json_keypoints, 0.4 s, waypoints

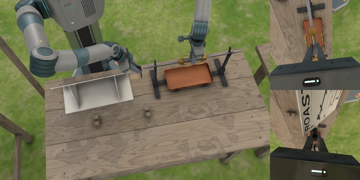R 474 143 219, 14 45 -88, -95 31 0, 22. L 569 436 219, 0 0 -100, -95 31 0, 18. Base. Camera 1164 -158 1492, -41 16 -90, 46 88 -5
{"right": {"points": [457.4, 89.6, 324.6, 494.3, 136.9, 218.6, 454.6, 149.8, 218.7]}, "left": {"points": [569.0, 436.0, 338.8, 551.3, 442.0, 218.8, 587.1, 430.4, 218.9]}, "base": [0.0, 0.0, 0.000]}

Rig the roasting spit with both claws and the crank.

{"right": {"points": [459.2, 93.8, 324.7, 486.0, 144.6, 218.9, 466.8, 150.8, 218.9]}, "left": {"points": [568.8, 435.7, 340.8, 559.5, 438.9, 220.8, 578.5, 432.8, 220.9]}}
